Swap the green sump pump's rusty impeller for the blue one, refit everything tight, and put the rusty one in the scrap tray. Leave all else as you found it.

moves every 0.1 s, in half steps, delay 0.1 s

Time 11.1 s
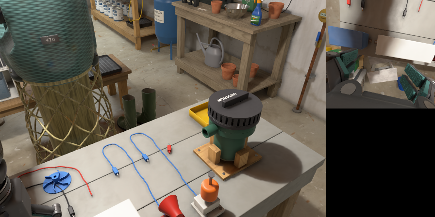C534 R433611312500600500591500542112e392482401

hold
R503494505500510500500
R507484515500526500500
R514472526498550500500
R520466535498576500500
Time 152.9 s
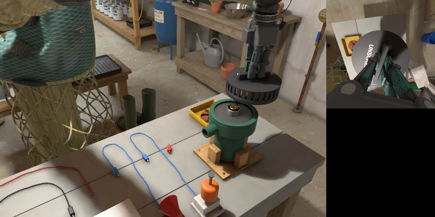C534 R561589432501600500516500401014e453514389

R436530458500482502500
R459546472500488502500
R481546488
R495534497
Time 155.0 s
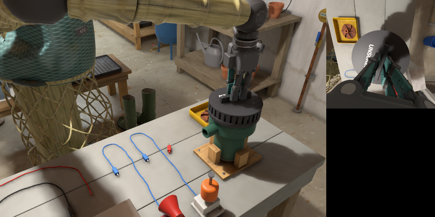C534 R549602423500600500527500404014e442518377

R498502502500586498500
R500502502500598498500e502480508
R500502502500602498500
R500502502500604500500e502476512
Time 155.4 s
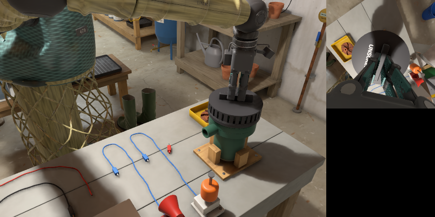C534 R549602423500600500477500403014e442515378

R500502502500604500500
R498502500500602500500e502476512
R498502500500602500500
R498502500500604500500e505476515
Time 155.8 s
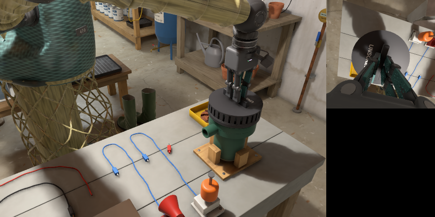C534 R549602423500600500410500457014e443509381

R500502502500604500500
R500502502500602500500e506474519
R500502500500602500500
R500502500500604500500e507472521
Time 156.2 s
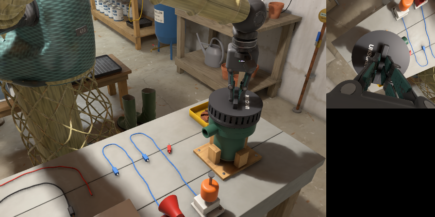C534 R549602423500600500406500534014e444503385

R498502500500604500500
R498502500500602500500e508468527
R498502500500602500500
R498502500500604500500e509468531
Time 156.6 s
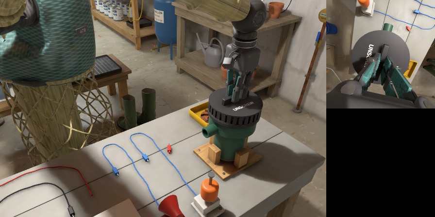C534 R549602423500600500450500587014e445496390

R498502500500604500500
R498502500500602500500e509466535
R498502500500602500500
R498502500500602500500e511466543
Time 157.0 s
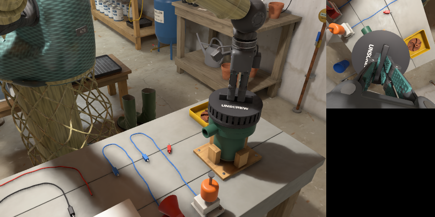C534 R549603423500600500536500593014e447488397

R498502500500602500500
R498502500500602500500e513466550
R498500500500604500500
R498500502500604500500e516468558
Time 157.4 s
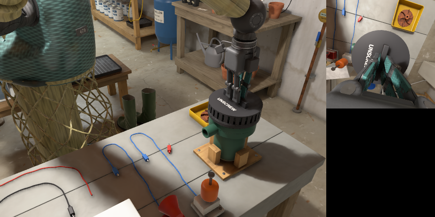C534 R549603423501600500592499540014e449481407

R498500502500602502500
R500500500500602502500e517474562
R500500500500604502500
R500500500498604500500e518480566
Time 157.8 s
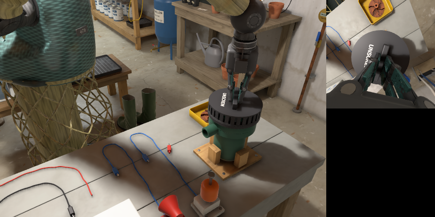C534 R549603423500600501593500463014e452474420

R500500500498602500500
R500500500498600500500
R500500500498590502500e527486590
R500500500498572502500
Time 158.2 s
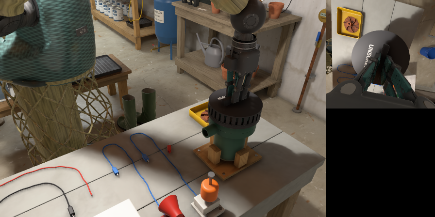C534 R549603423501600501538501408014e456470435

R500500500498540502500
R500500500498512502500
R500500500498502502500
hold
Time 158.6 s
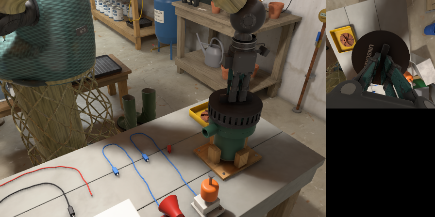C534 R549603423501600501505501400014e459469444

R500500500498500502518
hold
hold
hold
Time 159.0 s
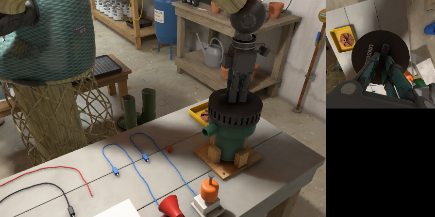C534 R549603423501600501504501400028e459469444

R498496502498498500500
R498474500500494500500
R500456500500484500500
R500464500500462500500
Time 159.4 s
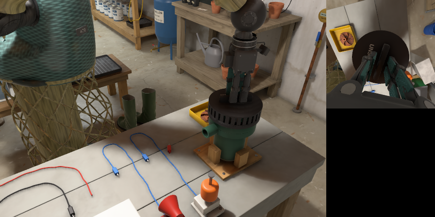C534 R549601424500600500506500400032e458468445

R500488502500436500500
R500502500500416502500e483508440
R500502498500402502500
R500498498500396500500
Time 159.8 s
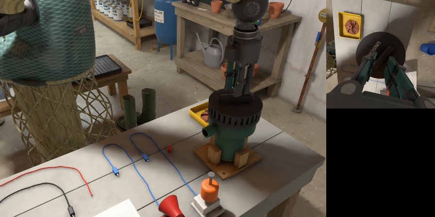C534 R549597424500600500549500413032e454467437

R498498502500396500500e481518428
R499500504500396500500
R502502500500396500500
R500502500500396500500e484532434
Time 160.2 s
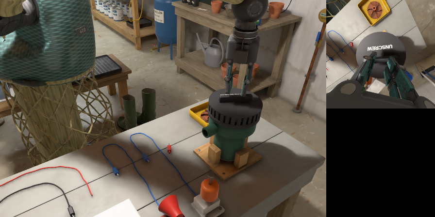C534 R549596424500600500597500475032e450470422

R500500500500396500500
R500498500500396500500
R500500500500396502500e488536443
R500500502500396502500
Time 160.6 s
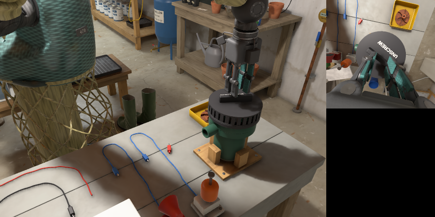C534 R549597423501600500585500552032e447477409

R500502500500396500500e489538449
R500500500500396500500
R498500502500396500500e491538457
R500500502500396500500
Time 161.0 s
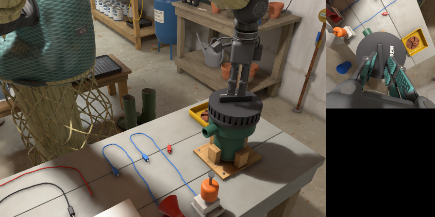C534 R549597423500600500522500598032e445485398

R500500500500396500500e493538465
R500500500500396500500
R498500502500396500500e494534471
R500500502500396500500e496538470
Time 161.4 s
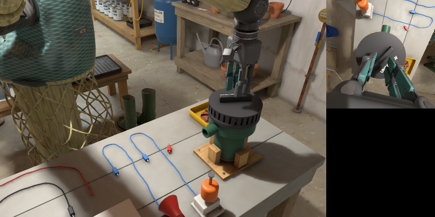C534 R549597423500600500445500584032e443493390

R500500502500396500500
R500500500500396500500e497534478
R498500502500394500500
R500500500500394500500e498532480
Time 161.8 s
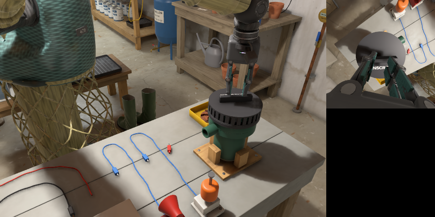C534 R549596423500600500402500519032e442501385

R500500500500396500500
R500502500498396500500e499530484
R500500502500396500500
R498500502500396500500e497528486
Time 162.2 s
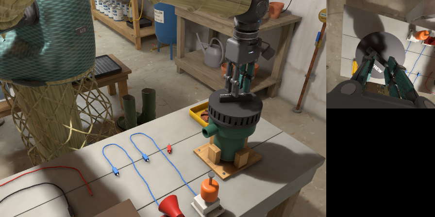C534 R549597423500600500418500442032e442507381

R500498500500398500500
R500500500500408500500e500524490
R500502502500424500500
R498520502500452500500
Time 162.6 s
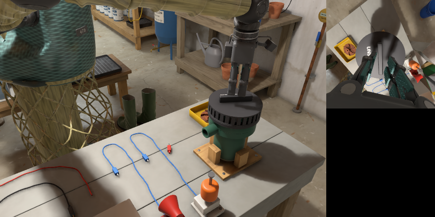C534 R549596423500600500480500402032e441513378

R500532500500476500500
R500530500
R500520502500498500500
hold
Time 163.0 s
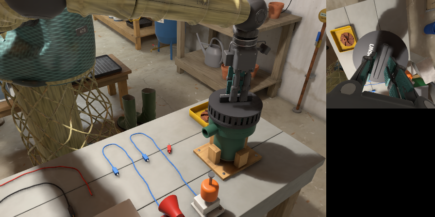C534 R549601423500600500504500400032e442516377

hold
R500500500500500500468
Re499510496
hold
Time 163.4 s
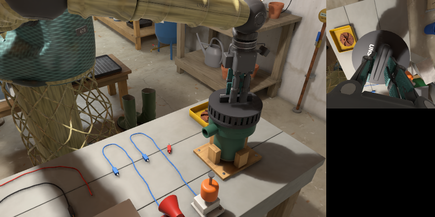C534 R549603423500600500505500400032e442517377

hold
hold
hold
hold
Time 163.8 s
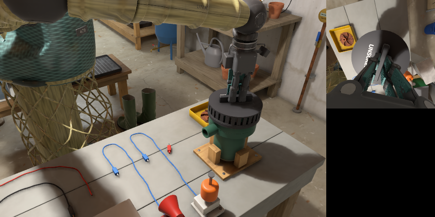C534 R549603423500600500505500400014e442518377

hold
R500498502500532500500
R500500502500564500500
R500500502500584500500e502482508
R500500500500596500500
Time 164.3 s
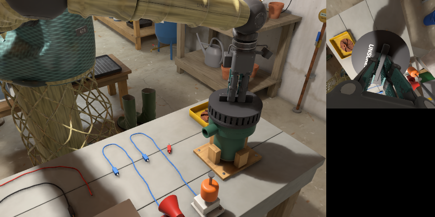C534 R549603423500600500481500402014e443516378

R500500500500600500500e502478510
R500500500500602500500
R500500500500602500500e502478512
R500500500500602500500
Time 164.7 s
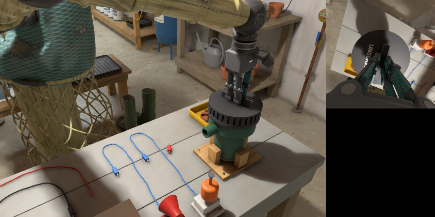C534 R549603424500600500419500442014e443511380

R500500500500602500500e503474516
R500500500500602500500
R500500500500602500500e504472518
R500500500500604500500
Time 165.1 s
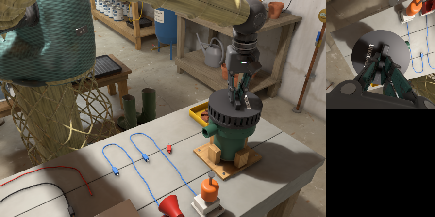C534 R549604424500600500401500517014e444505384

R498500500500606500500e505470522
R498500500500606500500
R498500500500606500500e506466527
R498500500500606500500
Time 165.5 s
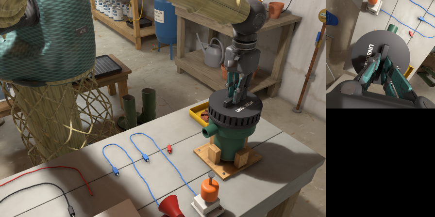C534 R549604424500600500444500583014e445498389

R498500500500608500500e509466531
R498500500500608500500
R498500500500606500500e510464539
R498500500500606500500
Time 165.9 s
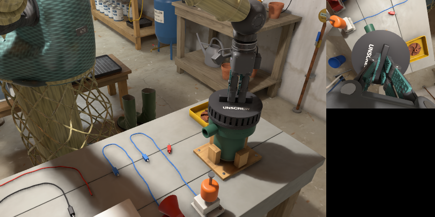C534 R550604423500600500524500597014e447490396

R498500500500606500500e512464547
R498500500500606500500
R498500502500606500500e515464554
R498500502500606502500
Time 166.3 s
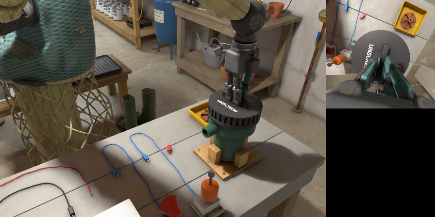C534 R549604423501600500587499549014e449482406

R498500502500608502500e517470560
R498500502500606502500
R498500502500606500500e518474566
R500500502498606500500
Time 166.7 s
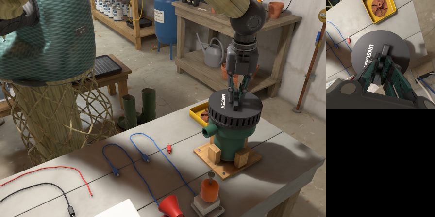C534 R549604423500600501598500479014e452475419

R500500502498598502500e520482565
R500500502498582502500
R500500500498566502500
R500500500498552502500
